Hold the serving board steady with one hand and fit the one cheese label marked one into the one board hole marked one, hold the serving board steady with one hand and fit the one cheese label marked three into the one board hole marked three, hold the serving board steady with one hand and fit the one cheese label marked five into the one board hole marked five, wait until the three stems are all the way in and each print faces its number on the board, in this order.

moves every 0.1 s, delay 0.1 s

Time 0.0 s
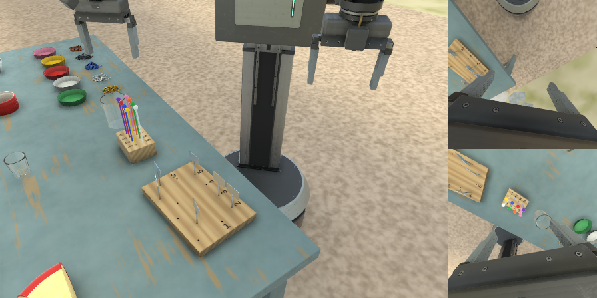C539 R431578440500600500402500519110e416500501 L558577397500600500598500481110e598507444

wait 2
R499498502500499500500
R496496504500498499500
R493494507499497498500
R491493510499496497500
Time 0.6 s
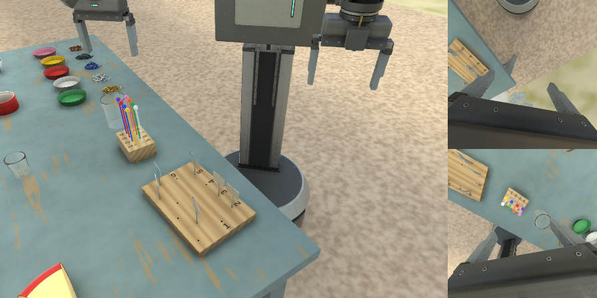C539 R429577442501600500401501517110e415499503 L558577397500600500598500481110e598507444

R489491513498494497500
R487489516498492496500
R485488519498491496500
R485488521497490495500
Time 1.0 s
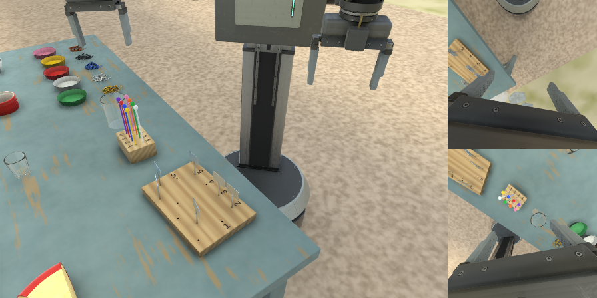C539 R424573448507600497400507507110e409499512 L558577397500600500598500481110e598507444

R485488524496488494500e477507532
R484489527495486493500
R483489529493485492500
R483490529492485491500
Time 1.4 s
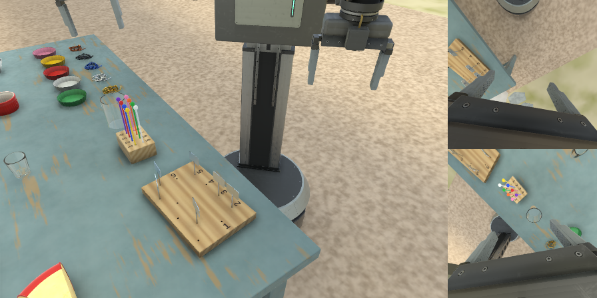C539 R418568459517598491402516487110e399502527 L558577397500600500598500481110e598507444

R484491528490484491500
R484493526487484491500
R482496522484486491500e479529546
R480499517483488491500e482531542
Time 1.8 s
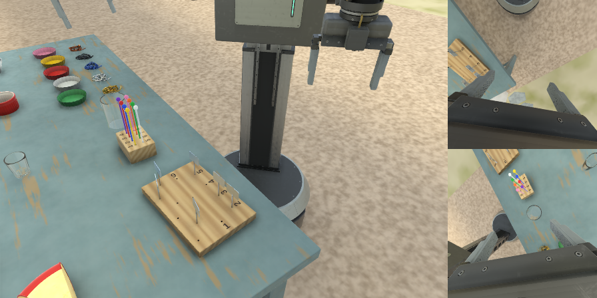C539 R411565469532592479410523463110e390512546 L558577397500600500598500481110e598507444

R480500511482490491500e484534537
R480502504481493492500e485537531
R479505498481495493500e487539526
R479508494481496493500e489541521
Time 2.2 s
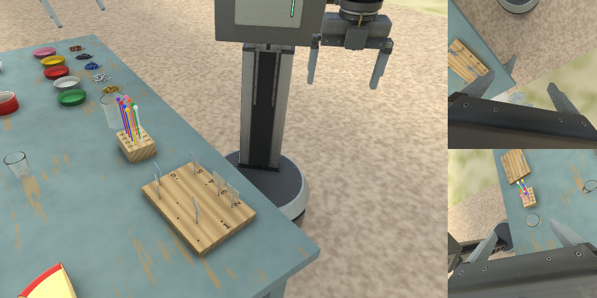C539 R403566472546579460418521447110e384528559 L558577397500600500598500481110e598507444

R482511490481497493500e490545515
R484514485481497494500e491547508
R487517480482497495500e493545500
R490521475483497495500e494545493
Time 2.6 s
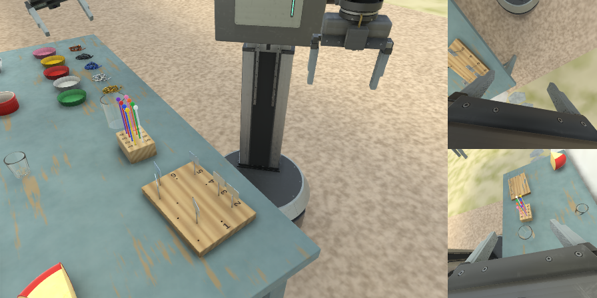C539 R396572466555562444422512438110e381546563 L558577397500600500598500481110e598507444

R494522470484497496500e496544487
R499524466485496497500e497540480
R504524461486495499500e499536472
R510522457487495500500e500530468
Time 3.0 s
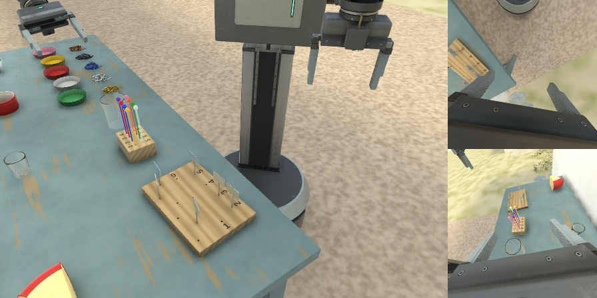C539 R395581453561546436427501432110e379562555 L557577397500600500598500481110e598507444

R516520453487494502500e503526464
R521517452488494504500e503519461
R526513450488493506500e506514458
R528508450489492507500e508506455
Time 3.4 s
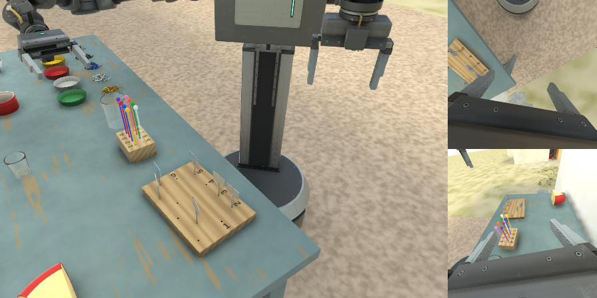C539 R403589433565538435434485426110e381571539 L558577397500600500598500481110e598507444

R531504450489492509500e509500454
R532500451489492511500e511493456
R532496454489492513500e512487458
R532492456488492514500e512483458
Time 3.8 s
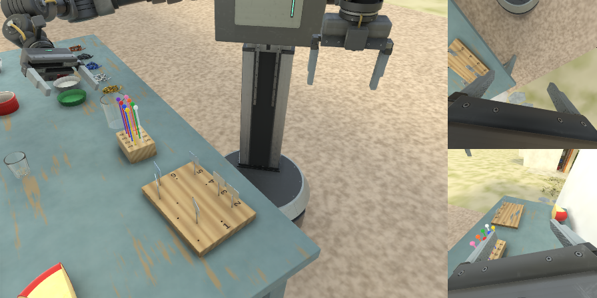C539 R415589413568538437448465422110e385568519 L558577397500600500598500481110e598507444

R530489459489493515500e513480460
R527487462489493516500e515476464
R524485465489493518500e516472467
R522484468490493519500e517469469
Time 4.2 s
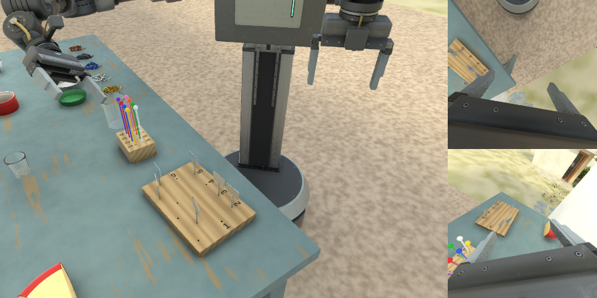C539 R427584397566544438468443425110e391559504 L558577397500600500598500481110e598507444

R519485472490494520500e518470474
R516488477491494520500e516470479
R513491481492493520500e517470481
R510496486494493519500e517473483
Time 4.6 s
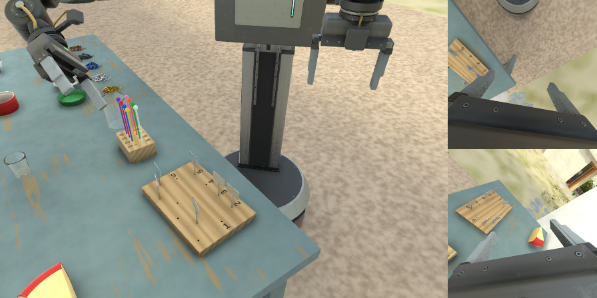C539 R433579386558554439494428431110e398546494 L558577397500600500598500481110e598507444

R507498488495493519500e516475486
R505501491496494519500e515477488
R502503494497494517500e513481491
R501504497498494515500
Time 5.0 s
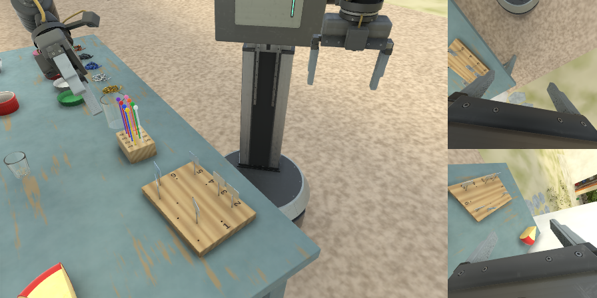C539 R436579382548564440519426436110e404537489 L558577397500600500598500481110e598507444

R499505498499495514500
R498504498499496512500
R498503499500496510500
R498501500500497507500
